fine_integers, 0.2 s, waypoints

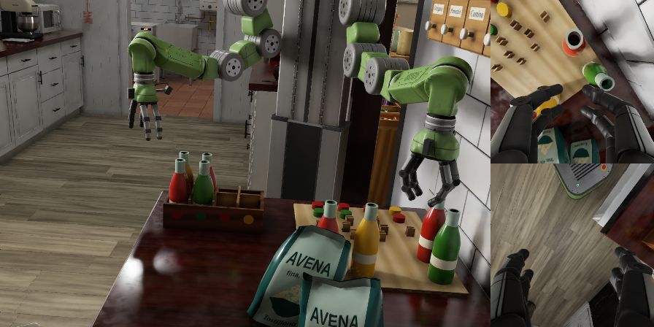R 418 -349 165, 0 0 -100, 49 87 0, 126, tips 18 -74 147, 18 74 147, -18 74 147, -18 -74 147. L 533 520 201, 0 -1 -100, 25 97 -1, 29, tips 19 22 147, 18 -22 146, -18 -22 146, -18 22 146. Base. Camera 1609 632 604, -84 -43 -33, -48 88 6
41831,-34923,16491,7960,30371,-10,12610,1842,-7385,14667,1842,7367,14672,-1842,7367,14672,-1842,-7366,14673,53344,51977,20051,-3951,-31150,95,2867,1863,2241,14671,1842,-2225,14650,-1842,-2156,14636,-1842,2222,14642,0,0,0

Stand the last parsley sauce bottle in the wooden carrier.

41850,-34887,16494,7963,30381,-13,12610,1842,-7381,14669,1842,7362,14675,-1842,7362,14674,-1842,-7362,14675,52961,56117,19459,-2860,-31306,-41,2897,1862,2214,14704,1842,-2289,14711,-1842,-2189,14645,-1842,2261,14686,-5,1,0
